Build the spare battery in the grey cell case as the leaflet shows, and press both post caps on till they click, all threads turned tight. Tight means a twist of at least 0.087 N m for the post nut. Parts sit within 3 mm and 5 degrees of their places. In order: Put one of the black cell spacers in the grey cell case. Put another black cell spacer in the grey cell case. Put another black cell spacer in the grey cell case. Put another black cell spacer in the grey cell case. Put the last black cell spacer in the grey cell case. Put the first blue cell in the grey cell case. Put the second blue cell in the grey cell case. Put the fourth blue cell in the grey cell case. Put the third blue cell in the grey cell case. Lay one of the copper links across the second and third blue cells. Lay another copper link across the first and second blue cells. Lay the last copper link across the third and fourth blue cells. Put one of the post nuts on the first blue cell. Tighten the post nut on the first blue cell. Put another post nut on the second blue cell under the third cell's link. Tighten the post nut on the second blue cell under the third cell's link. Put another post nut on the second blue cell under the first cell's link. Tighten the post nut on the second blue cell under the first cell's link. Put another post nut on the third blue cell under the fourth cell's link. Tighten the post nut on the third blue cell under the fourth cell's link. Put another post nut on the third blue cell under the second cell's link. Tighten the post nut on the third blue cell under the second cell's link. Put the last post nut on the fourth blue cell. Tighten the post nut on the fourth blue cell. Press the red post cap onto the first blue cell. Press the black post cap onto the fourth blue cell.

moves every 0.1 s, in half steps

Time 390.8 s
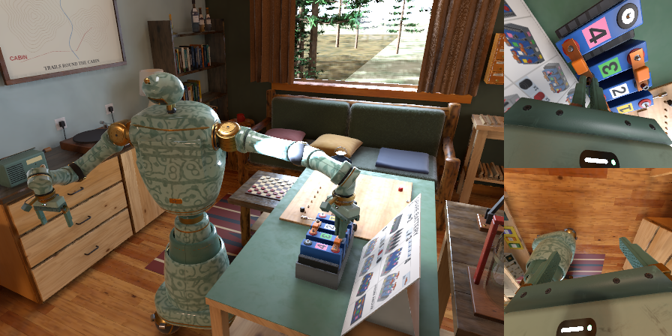C525 R298691536501600508401500516110e293661602 L570668479501600500465500594009e544620550

L497502506502612500500
L497502506500614500500e492500485
L497500506500614500500
L497500506500612500500
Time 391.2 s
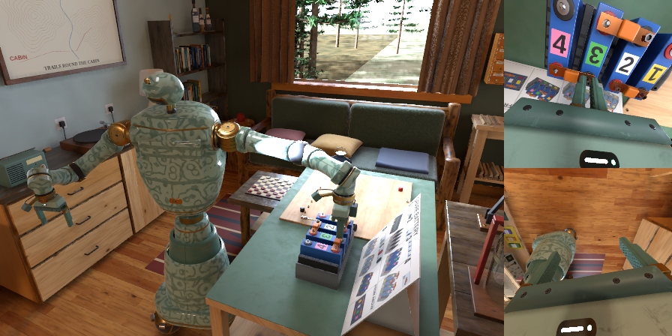C525 R298691536501600508401500516110e293661602 L570668479501600500545500590009e545620550

L495500505500612500500
L495500505498612500500
L496500503500612500500
L496500503500612500500
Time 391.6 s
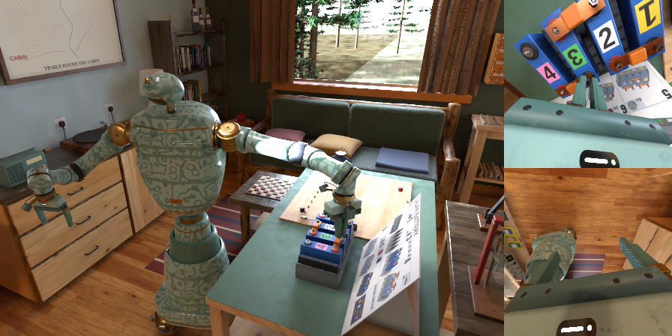C525 R298691536501600508401500516110e293661602 L570668479500600499596500529009e545621550

L496500503498614500500
L496500503498612500500
L495500505500612500500
L495500505500612500500
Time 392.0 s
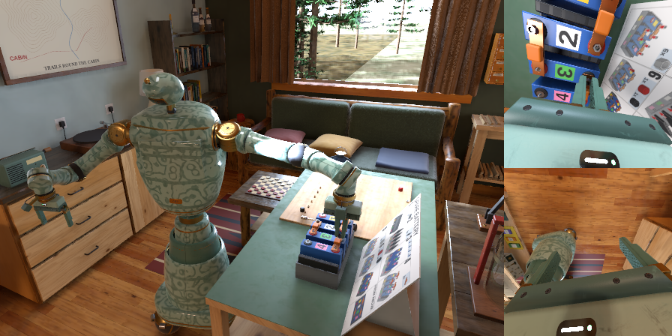C525 R298691536501600508401500516110e293661602 L570668479500600499587500450009e544622550

L495500505498614500500
L495500505498612500500
L495500505500612500500
L493500505500612500500
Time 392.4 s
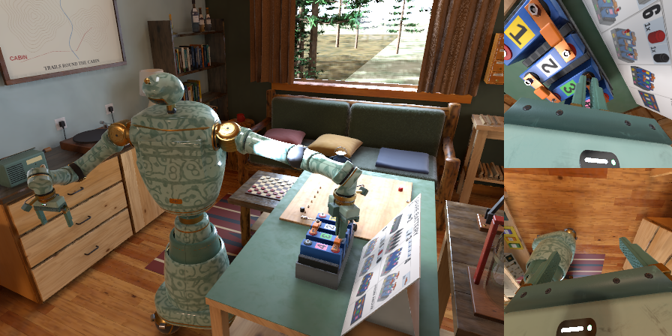C525 R298691536501600508401500516110e293661602 L570668479499600500523500403009e544623549

L493500505500610500500
L495500505500612500500
L495500507500612502500
L495500507500614502500
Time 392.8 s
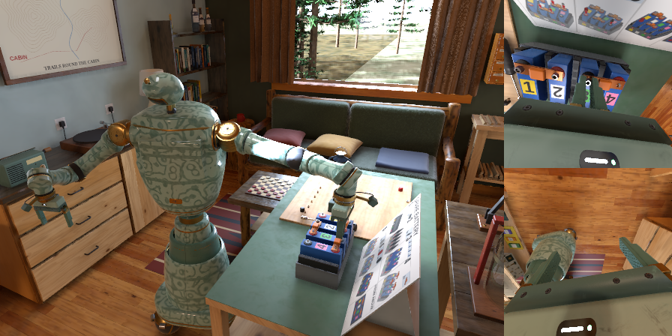C525 R298691536501600508401500516110e293661602 L570668479499600501445500417009e543625548

L495500507500612500500
L495500507498610500500
L495500507500604500500
L495500507500568502500
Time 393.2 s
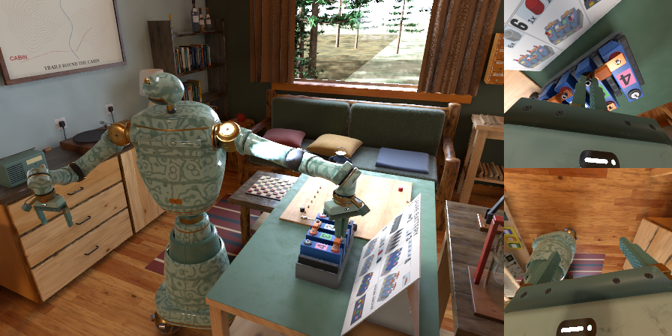C525 R298691536501600508401500516110e293661602 L570668479500600502403501477009e542626547

L495500507500526502510
L495500507500504502503
hold
hold
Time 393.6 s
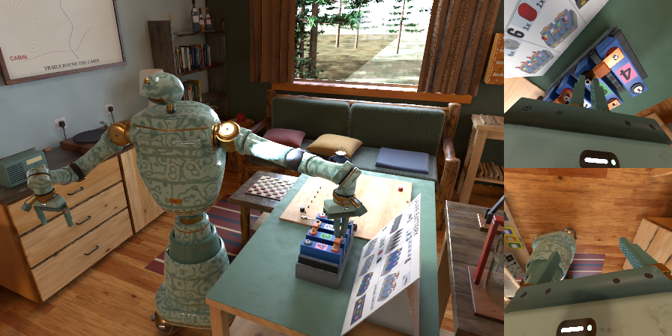C525 R298691537501600508401500516110e293661602 L570668480499600501402500482012e542626547

hold
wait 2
L497492506
L497484506500492500500
L497486506500456500500
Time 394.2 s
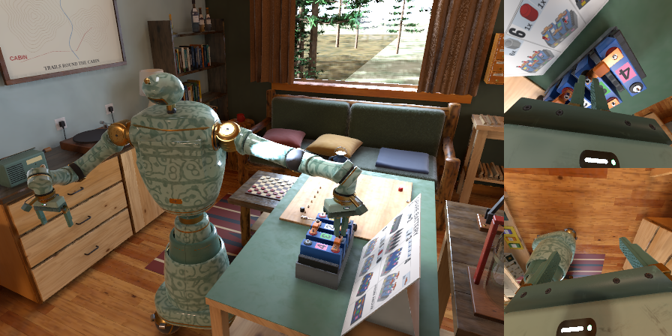C525 R298691536501600508401500516110e293661602 L570666480499600502402500480012e542626547

L497494506500414500503
L499500506500392500500
L499502506500390500500
L499500506500390500500
